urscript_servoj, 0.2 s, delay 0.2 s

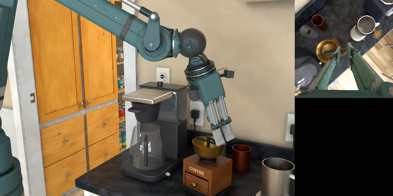R joints 27 18 119 10 72 149, 814 -344 231, 35 2 -94, 4 -100 0, 24. Torso joints 177. Camera 392 -1193 577, 21 95 -24, 98 -22 -1
servoj([0.4753, 0.3157, 2.0777, 0.1832, 1.2619, 2.5975])
rq_move(218)
set_torso([0.177])

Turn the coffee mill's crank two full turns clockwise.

servoj([0.4933, 0.2325, 2.1042, 0.1866, 1.2702, 2.5768])
rq_move(224)
